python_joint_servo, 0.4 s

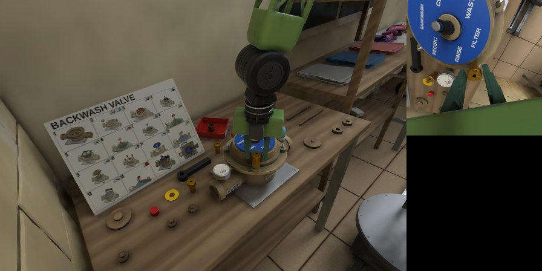R joints -10 54 109 0 17 118, 814 131 136, 0 0 -100, -95 31 0, 34. Torso joints 861. Base. Camera 911 567 529, 7 -82 -57, -99 -1 -11
arm.servo_j([-0.172, 0.949, 1.899, 0.000, 0.293, 2.056])
arm.gripper.move(0.034)
torso.move(0.861)
base.move(0.000, 0.000, 0.000)

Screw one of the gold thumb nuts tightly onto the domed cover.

arm.servo_j([-0.172, 0.949, 1.899, -0.001, 0.293, 1.396])
